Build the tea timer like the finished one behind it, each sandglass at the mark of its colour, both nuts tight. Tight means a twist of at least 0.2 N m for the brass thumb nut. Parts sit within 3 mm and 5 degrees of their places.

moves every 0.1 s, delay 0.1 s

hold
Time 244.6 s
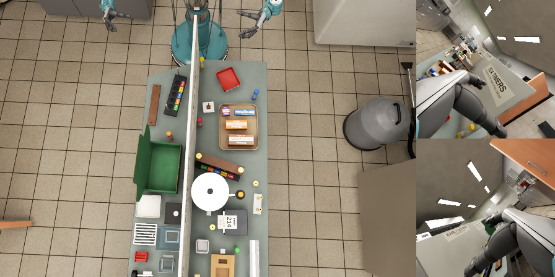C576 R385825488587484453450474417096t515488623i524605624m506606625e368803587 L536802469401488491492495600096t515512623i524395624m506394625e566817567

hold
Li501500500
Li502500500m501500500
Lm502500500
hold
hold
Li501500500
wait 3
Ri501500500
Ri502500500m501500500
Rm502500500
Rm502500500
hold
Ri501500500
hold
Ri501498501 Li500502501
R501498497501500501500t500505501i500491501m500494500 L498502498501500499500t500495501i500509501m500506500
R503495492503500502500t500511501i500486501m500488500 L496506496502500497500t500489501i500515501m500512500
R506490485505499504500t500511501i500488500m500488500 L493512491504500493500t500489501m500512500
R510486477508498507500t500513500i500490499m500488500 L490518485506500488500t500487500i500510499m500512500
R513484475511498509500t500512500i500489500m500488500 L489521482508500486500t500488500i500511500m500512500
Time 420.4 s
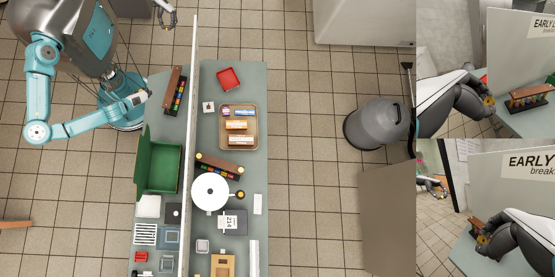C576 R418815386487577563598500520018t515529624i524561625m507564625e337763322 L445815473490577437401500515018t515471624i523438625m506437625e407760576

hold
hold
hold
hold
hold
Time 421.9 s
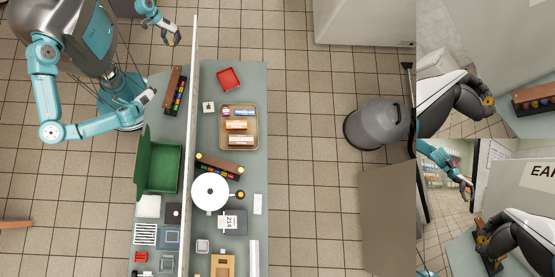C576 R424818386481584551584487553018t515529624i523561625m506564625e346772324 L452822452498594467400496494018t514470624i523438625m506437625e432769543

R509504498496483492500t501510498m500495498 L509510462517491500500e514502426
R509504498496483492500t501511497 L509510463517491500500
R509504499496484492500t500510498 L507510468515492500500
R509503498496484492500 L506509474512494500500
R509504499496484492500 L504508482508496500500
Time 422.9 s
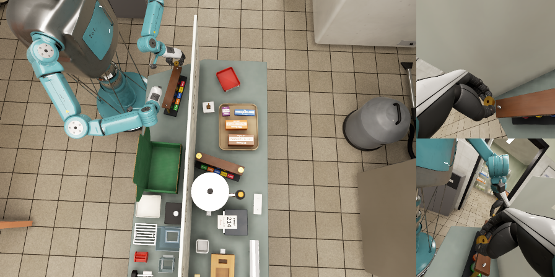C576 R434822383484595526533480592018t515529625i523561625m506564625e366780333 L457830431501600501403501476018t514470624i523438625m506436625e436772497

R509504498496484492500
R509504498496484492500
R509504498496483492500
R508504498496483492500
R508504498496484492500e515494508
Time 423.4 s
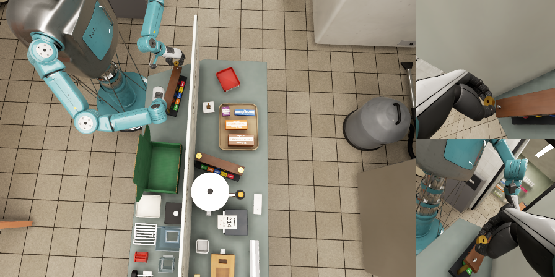C576 R438825381491598516501484599018t515529625i523561625m506564625e376780338 L457830431501600501403501476018t514470624i523438625m506436625e436772497

R508504498496484492500
R508504498496484492500
R508505498496484492500
R507505498496486493500 Lt502487497m500508497
R505506499497489495500
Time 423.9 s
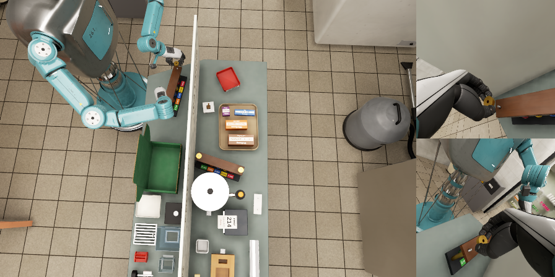C576 R443827380502600508471493595018t515529625i523561625m506564625e383778343 L457830431501600501403501476018t514470624i523438625m506436625e436771497

R503506499498493497500
R502506499499496498500
R501505500
hold
R500501500
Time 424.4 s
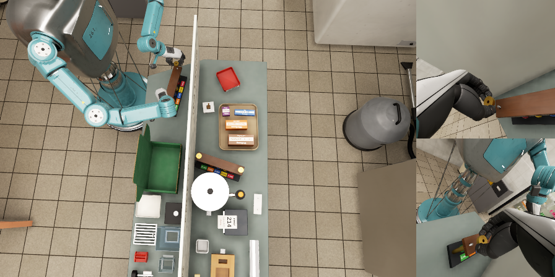C576 R444830379506600506462496592018t515529625i523561625m506564625e386778345 L457830431501600501403501476019t515471624i523438625m506437625e436771497

hold
hold
R500502500 L500502500
R499504500 L500504500
R499508501 L500507500
R499510501 L501510500500500501500
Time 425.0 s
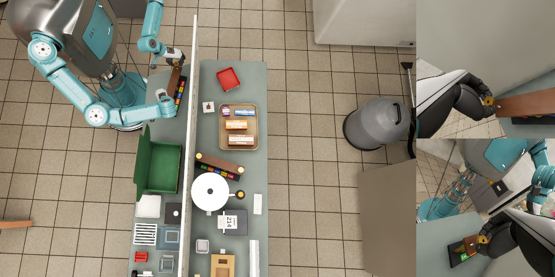C576 R444831379506600506462496592018t515529625i523561625m506564625e386779345 L457831431501600501403501476019t515471624i523438625m506437625e436772497

R499511501499500500500 L500512500
R499511501 L500511500
R499510501 L500510500
R500509500 L500508500
R500507500 L500507500
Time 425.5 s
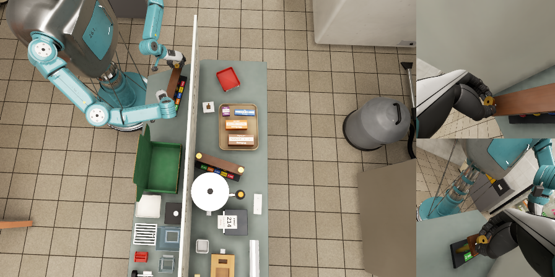C576 R444837380506600505462497593018t515529625i523561625m506564625e385781346 L457837431500600501403500476019t515471624i523438625m506437625e435775497

R500506500 L500507500
R500505500 L500505500
R500504500t499510497i500497499 L500503500
hold
Rt499511497i500496499 Lt501485496i499506498
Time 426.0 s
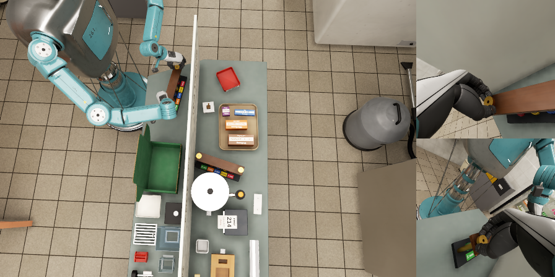C576 R444840380506600505462497593018t515529624i524561625m506564625e385782347 L457840431500600501403500476019t515471624i523438625m506437625e434776497

Rt500512497m500494498 L500500500500500501500
Rt500514495i499495498m500493497
Rt500515495
R500501500500502500500 L500500500500501500500
R500500500500507500500t500512497i499496499m500494498 L500500500500505500500e503496503
R500500500500514500500t500513496i499495499m500493497 L500500501500510500500e504494508
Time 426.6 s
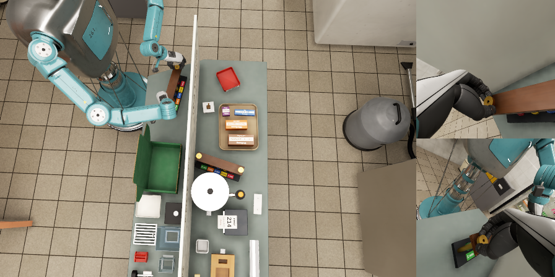C576 R444840380506600505463497593017t515530624i524561625m506564625e385782347 L457840431499600501403499476018t515471624i523438625m506437625e434776497

R500500501500522500500t500512497i499496499m500493498 L500500501500515500500
R500501500500531499500t500509497i499497499m500494498 L500500501500520500500
R500501500500539499500t501510497e466502477 L500500500500525500500
R499500500500541500500 L500500500500527500500
R499500500500540500500t501511497i499495499m499493497 L500500501500527500500e506489521
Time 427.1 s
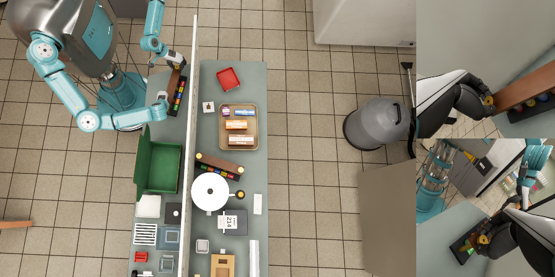C576 R444840380508600502507498600018t514530624i524561625m507565625e374784339 L457840431499600501400499506019t516471624i523438625m506437625e437773504

R500501500501537500500t501513497m499492497 L501500501500525500500
R500501499501535500500t502514496i499494498 L501500501500523500500
R500501499500534500500m500491497 L501500501500522500500
R500501499499534500500 L501500501500522500500
R499501499499536500500 L501500501500524500500e503488514
